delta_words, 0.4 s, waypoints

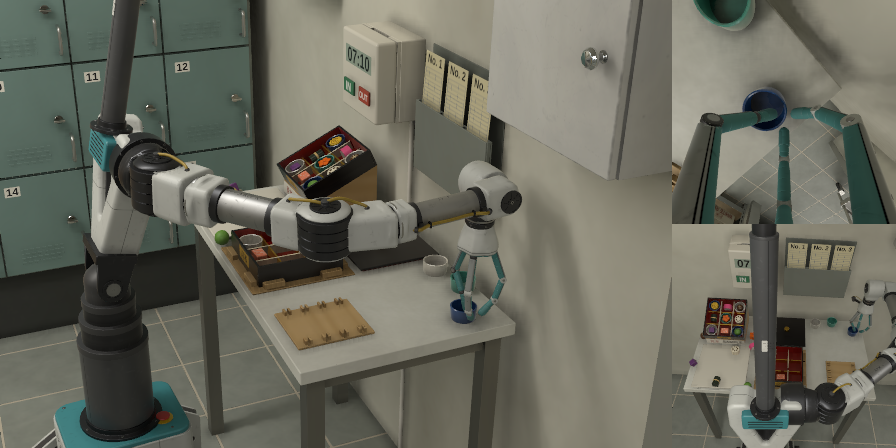R 290 1021 1732, 0 100 0, 61 0 -79, 22, tips 0 -17 199, 15 8 200, -15 9 200. Base. Camera 1047, 0 43 90, 100 0 0

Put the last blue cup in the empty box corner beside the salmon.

R right 0 close 11t500505500i495498500m505497500
